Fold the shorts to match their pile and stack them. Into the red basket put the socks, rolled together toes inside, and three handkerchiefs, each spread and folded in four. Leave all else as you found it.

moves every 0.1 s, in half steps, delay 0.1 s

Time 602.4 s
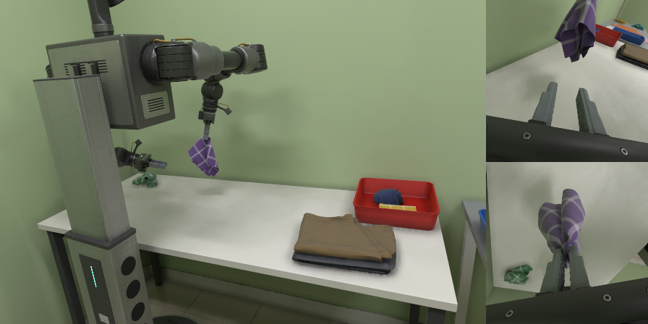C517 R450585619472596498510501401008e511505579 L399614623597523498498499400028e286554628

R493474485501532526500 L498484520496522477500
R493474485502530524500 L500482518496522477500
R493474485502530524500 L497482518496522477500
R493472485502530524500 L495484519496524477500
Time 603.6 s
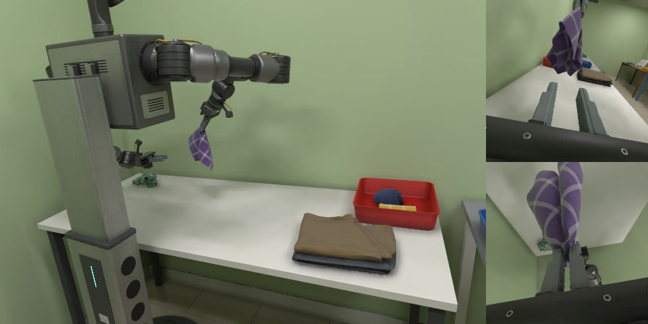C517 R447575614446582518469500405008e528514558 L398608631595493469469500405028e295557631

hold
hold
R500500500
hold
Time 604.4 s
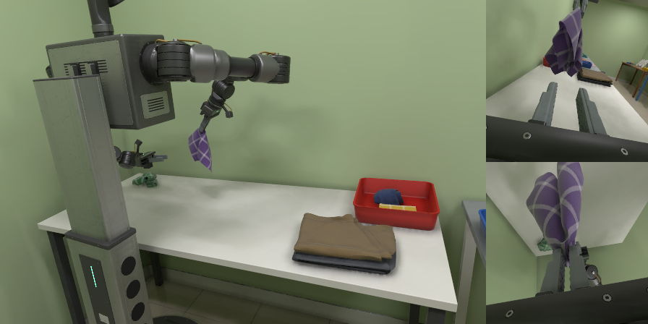C517 R447575614446582518469500405008e528514558 L398608631595493469469500405028e295557631

hold
hold
hold
R500500500
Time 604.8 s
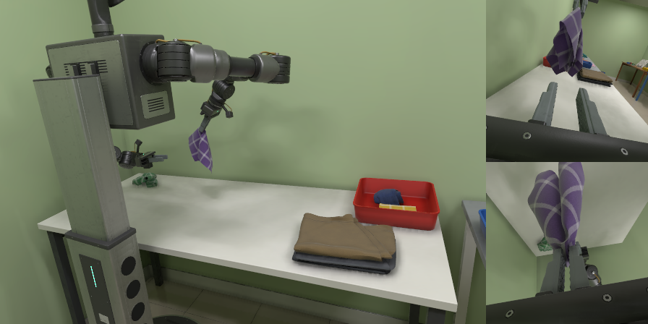C517 R447575614446582518469500405008e528514558 L398608631595493469469500405028e295557631

hold
L503500497
L529504491499502498500
L560508481498506494500
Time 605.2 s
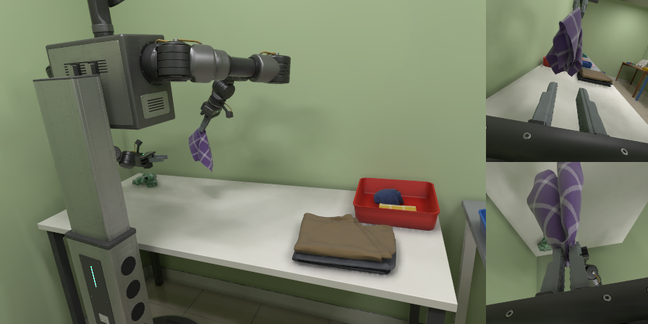C517 R447575614446582518469500405008e528514558 L398608631595493469469500405028e295557631

L583510475498508491500
L586510472496506493500
L586510472496506493500
L582510473496506493500
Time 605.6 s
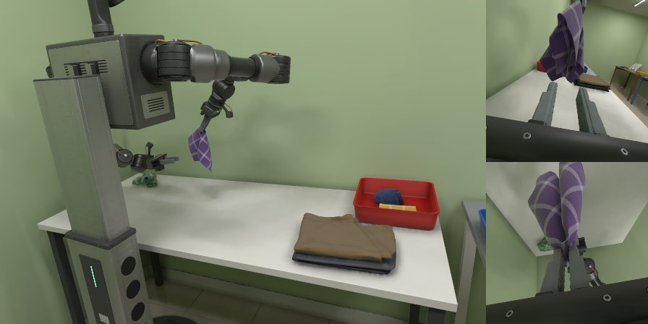C517 R447576614446582518469500405008e528514558 L414610626593487465464500407028e306564631

L556506482
L522502492
L502500499
hold
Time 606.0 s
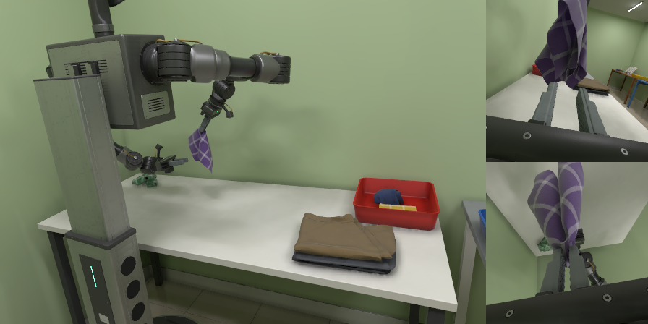C517 R447575614446582518469500405008e528514558 L423611623591484463462500407028e316569629

hold
L500500500
hold
hold
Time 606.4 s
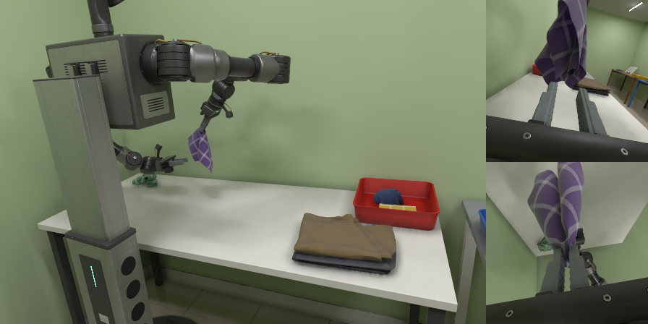C517 R447575614446582518469500405008e528514558 L423612623591485463462500407028e316569629

hold
R499500498500488500500 L506504500498502501500
R499500498500474500500e493482514 L512510498495506504500
R499500498500466500500 L517512499494508505500
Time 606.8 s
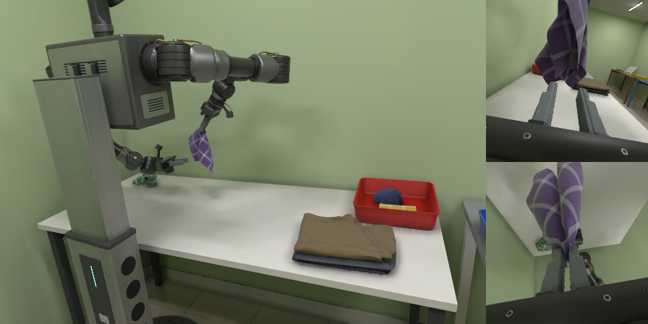C517 R447575613445582515474500404008e528514559 L423612623591485462461499408028e317569629

R499500498500464500500 L516512500494508505500
R497500497500464500500 L516512500494506505500
R499498496500464500500 L514512498494506505500
R499498496500464500500 L513512497492506506500
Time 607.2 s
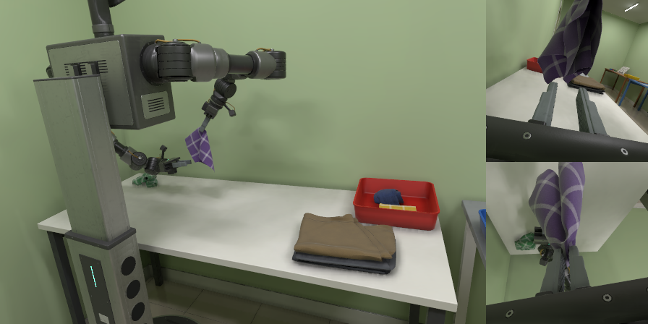C517 R447576613443582500501500400008e524510565 L427615623590486458457493410028e323571630

R500498497500464500500 L516512497492508506500
R500500497500464500500 L517514499494508505500
R500500497500464500500 L516512500494508505500
R500500497500466500500 L514512498494506505500
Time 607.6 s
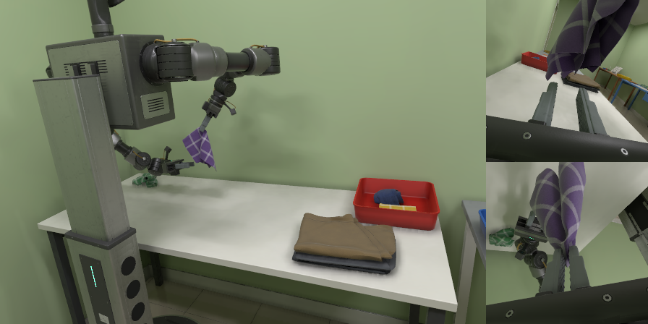C517 R447575613444582488522500403008e521507569 L430617623588487454453488413028e327571630

R500500497500466500500 L513512497494506505500
R500500497499464498500 L515512496494506505500
R500500497499466498500 L514510498494506505500
R502500499500478500500 L510506499495504504500
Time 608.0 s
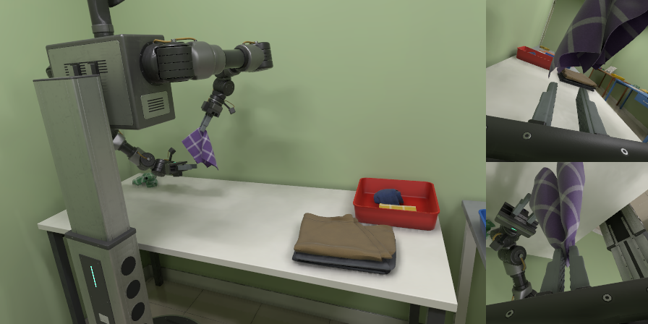C517 R447575612450582472548500412008e512501578 L433620622586488450449481416028e333572629

hold
R502500499
hold
hold
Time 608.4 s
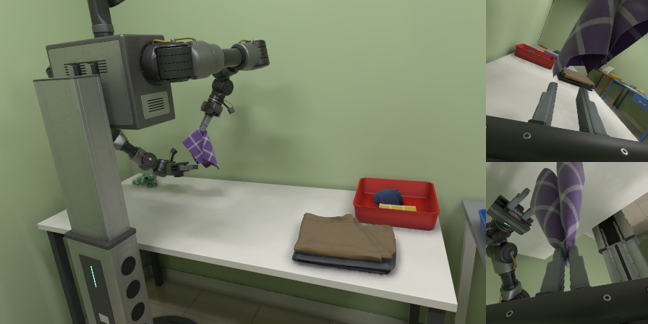C517 R447575612450582471551500414008e511501579 L434620622586488450449480416028e334572629

hold
hold
R498500501 L498502501
hold
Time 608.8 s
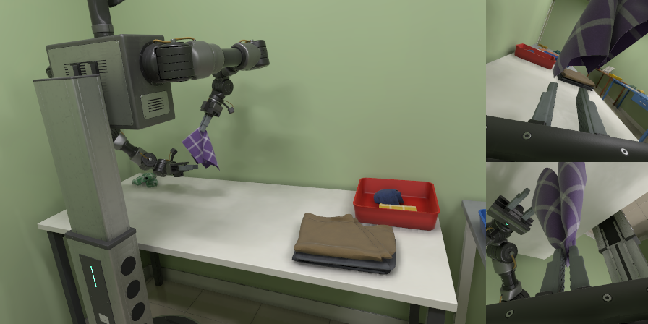C517 R447575612450582471551500414008e511501579 L433620622586488450449480416028e334572629

hold
hold
hold
hold
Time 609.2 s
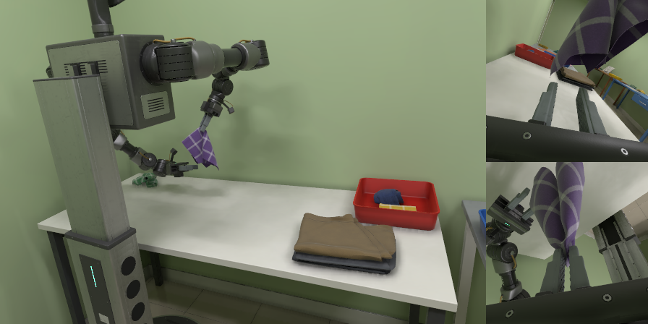C517 R447575612450582471551500414008e511501579 L433620622586489450449480416028e334572629

hold
hold
L512498508506496495500
L524496516514494491500
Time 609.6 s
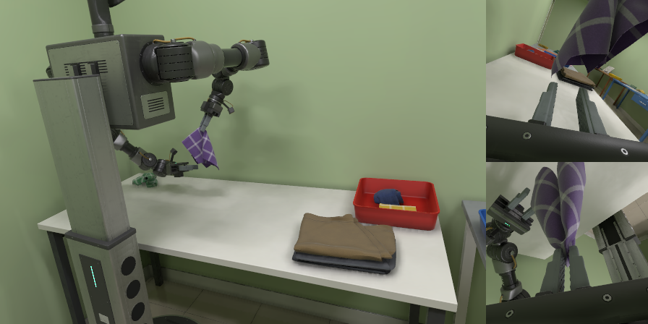C517 R447575612450582471551500414008e511501579 L434620623586488451449482416028e335572629

L532496520518490490500
L535496517516490491500
L547494500510494494500
L559492480
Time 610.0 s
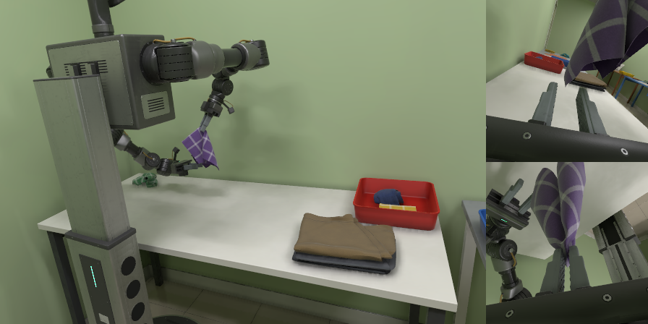C517 R447576612450582471551500414008e511501579 L440620626588488454453493412028e338573629

L565492469
L561494467
L540494479
L516498491
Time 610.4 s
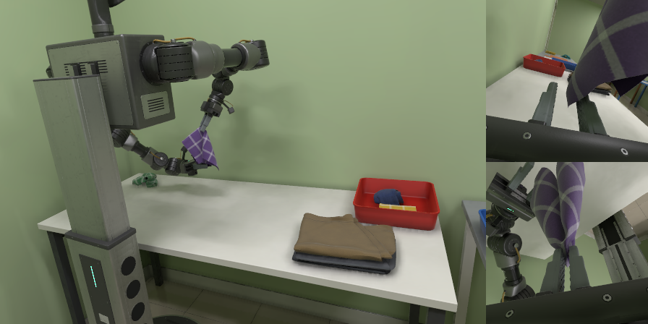C517 R447576612450582471551500414008e511501579 L453618620588488454453494412028e348574626

hold
hold
hold
hold
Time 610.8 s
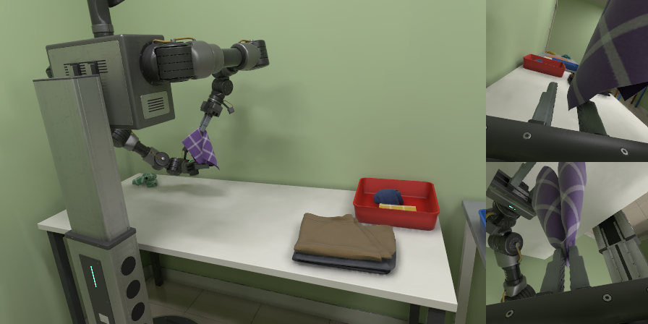C517 R447575612450582471551500414008e511501579 L453618620588488454453494412028e349574626

hold
L500500497
hold
hold
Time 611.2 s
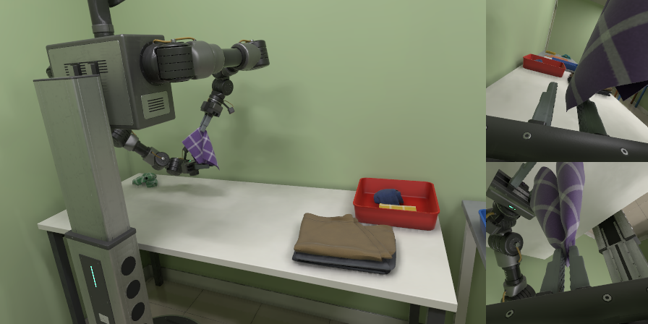C517 R447575612450582471551500414008e511501579 L453618620588488454453494412028e348574626

hold
hold
hold
hold
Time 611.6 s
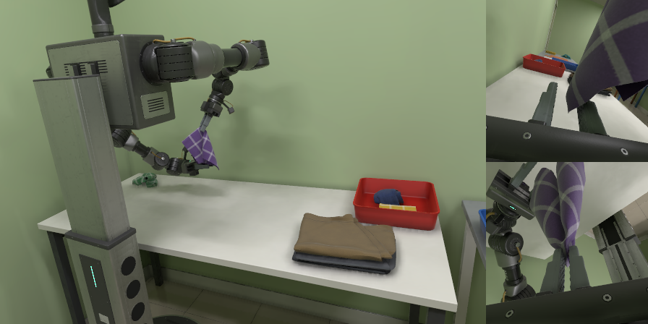C517 R447576612450582471551500414008e511501579 L453618620588488454453494412028e348574626

hold
hold
hold
hold
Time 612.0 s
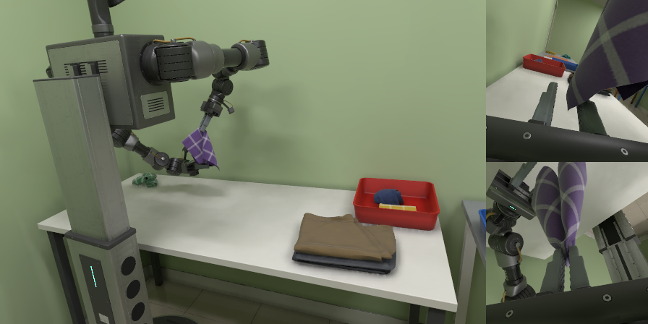C517 R447575612450582471551500414008e511501579 L453618620588488454453494412028e348574626

hold
hold
hold
hold
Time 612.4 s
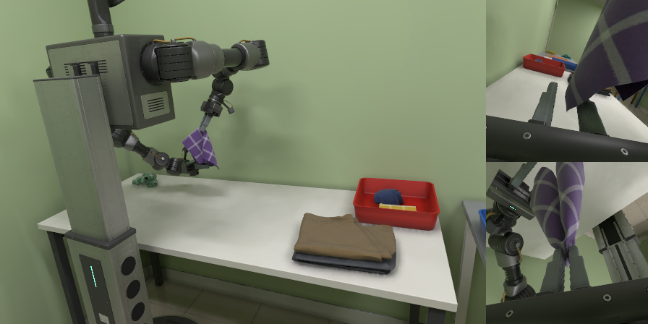C517 R447575612450582471551500414008e511501579 L453618620588488454453494412028e348574626

hold
hold
hold
L499500498500500500472
hold
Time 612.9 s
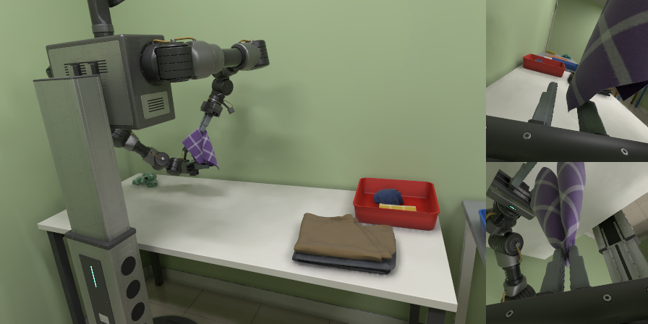C517 R447575612450582471551500414008e511501579 L453618620588488454453494412028e348574626

hold
hold
hold
hold
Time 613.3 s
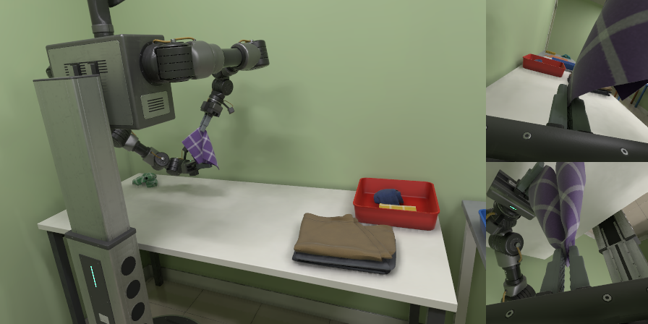C517 R447575612450582471551500414008e511501579 L453618620588488454453494412002e348574626

hold
hold
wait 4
R503508495498512504500 L481486505509500514500e462466545
R508518491496522511500 L461472509519500526500e429430583
